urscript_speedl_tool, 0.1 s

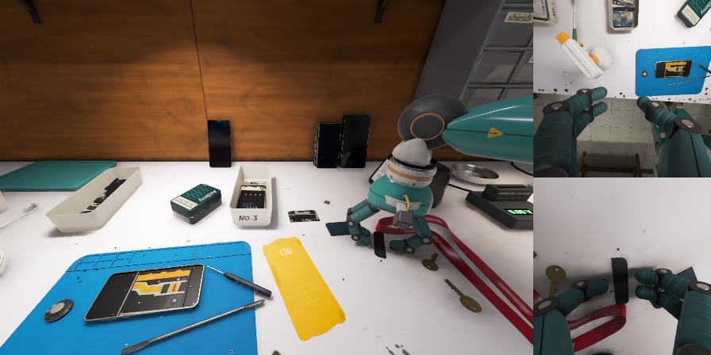R 216 296 274, -2 100 1, -91 -3 40, 31, tips 0 -25 129, 12 23 131, -12 23 131. L -387 3 169, 0 100 0, 100 0 2, 39, tips 0 29 145, 12 -28 146, -12 -28 147. Base. Head -1 29. Camera 1047, 0 48 88, 100 0 0

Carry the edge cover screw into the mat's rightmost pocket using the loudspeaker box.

speedl(in_tool([-0.043, -0.011, -0.008, 0.00, 0.00, 0.00]), a=5) # right
rq_move(192) # right
set_thumb([0.000, 0.000, 0.000]) # right
set_index([0.000, 0.000, 0.000]) # right
set_middle([0.000, 0.000, 0.000]) # right
speedl(in_tool([0.000, 0.000, 0.000, 0.00, 0.00, 0.00]), a=5) # left
rq_move(174) # left
set_thumb([0.000, 0.000, 0.000]) # left
set_index([0.000, 0.000, 0.000]) # left
set_middle([0.000, 0.000, 0.000]) # left
set_base([0.000, 0.000, 0.00])
set_head([0.00, 0.00])
